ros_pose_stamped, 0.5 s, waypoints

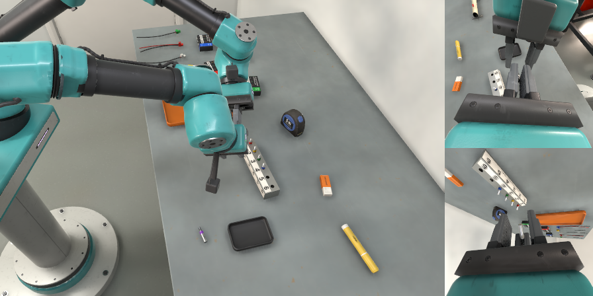R 765 -19 151, 23 43 -87, -97 0 -26, 32. L 760 29 174, 11 -90 -41, -97 -1 -24, 8. Camera 779 -514 759, -5 63 -77, 99 12 4
right_pose: {position: {x: 0.7651, y: -0.0185, z: 0.1506}, orientation: {x: -0.705, y: 0.664, z: 0.064, w: 0.243}}
right_gripper: {position: 0.0316}
left_pose: {position: {x: 0.7602, y: 0.0292, z: 0.1737}, orientation: {x: 0.550, y: -0.637, z: 0.449, w: 0.302}}
left_gripper: {position: 0.0077}

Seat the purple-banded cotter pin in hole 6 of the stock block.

right_pose: {position: {x: 0.7444, y: -0.1053, z: 0.1375}, orientation: {x: -0.787, y: 0.603, z: -0.053, w: 0.120}}
left_pose: {position: {x: 0.8091, y: 0.0223, z: 0.1627}, orientation: {x: 0.742, y: -0.551, z: 0.312, w: 0.222}}
left_gripper: {position: 0.0000}
